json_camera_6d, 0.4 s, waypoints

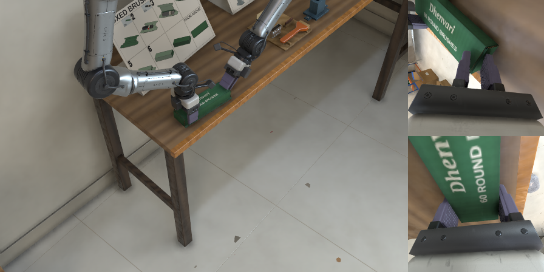R -62 -80 1806, 2 64 77, 63 59 -50, 62. L 81 -187 1861, -52 80 30, 40 -8 91, 21. Base. Camera 1378, -3 -63 -78
{"right": {"position": [-0.062, -0.080, 1.806], "rotation": [0.773, -0.499, 0.392, 0.634, 0.586, -0.504], "gripper": 0.062}, "left": {"position": [0.081, -0.187, 1.861], "rotation": [-0.760, -0.589, 0.277, 0.397, -0.083, 0.914], "gripper": 0.021}, "base": [0.000, 0.000, 0.000]}

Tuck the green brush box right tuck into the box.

{"right": {"position": [-0.058, -0.084, 1.808], "rotation": [0.773, -0.503, 0.387, 0.634, 0.593, -0.496], "gripper": 0.080}, "left": {"position": [0.093, -0.206, 1.854], "rotation": [-0.776, -0.565, 0.282, 0.438, -0.159, 0.885], "gripper": 0.060}, "base": [0.000, 0.000, 0.000]}
